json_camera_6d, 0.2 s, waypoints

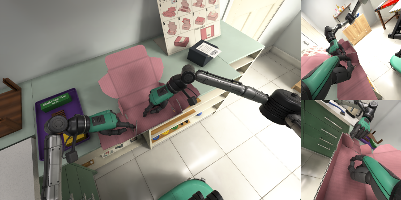R 31 47 640, -4 58 82, -97 17 -17, 0, tips 33 78 94, 29 109 121, 6 40 64, -10 38 59, -22 37 54. L -128 125 563, 24 46 86, -89 46 0, 0, tips 33 -78 94, 28 -109 121, 6 -40 64, -10 -37 59, -22 -38 54. Base. Camera 1464, -3 -56 -83
{"right": {"position": [0.031, 0.047, 0.640], "rotation": [0.233, 0.800, -0.552, -0.972, 0.168, -0.166], "gripper": 0.000, "thumb": [0.033, 0.078, 0.094], "index": [0.029, 0.109, 0.121], "middle": [0.006, 0.040, 0.064], "ring": [-0.010, 0.038, 0.059], "little": [-0.022, 0.037, 0.054]}, "left": {"position": [-0.128, 0.125, 0.563], "rotation": [0.395, 0.760, -0.515, -0.887, 0.462, 0.000], "gripper": 0.000, "thumb": [0.033, -0.078, 0.094], "index": [0.028, -0.109, 0.121], "middle": [0.006, -0.040, 0.064], "ring": [-0.010, -0.037, 0.059], "little": [-0.022, -0.038, 0.054]}, "base": [0.000, 0.000, 0.000]}

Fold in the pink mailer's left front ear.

{"right": {"position": [0.037, 0.055, 0.655], "rotation": [0.236, 0.800, -0.552, -0.971, 0.213, -0.108], "gripper": 0.000, "thumb": [0.033, 0.078, 0.094], "index": [0.025, 0.085, 0.126], "middle": [0.006, 0.040, 0.064], "ring": [-0.010, 0.038, 0.059], "little": [-0.022, 0.038, 0.055]}, "left": {"position": [-0.104, 0.127, 0.571], "rotation": [0.297, 0.797, -0.526, -0.933, 0.359, 0.016], "gripper": 0.000, "thumb": [0.033, -0.078, 0.094], "index": [0.028, -0.111, 0.120], "middle": [0.006, -0.041, 0.064], "ring": [-0.010, -0.037, 0.059], "little": [-0.022, -0.038, 0.054]}, "base": [0.000, 0.000, 0.000]}
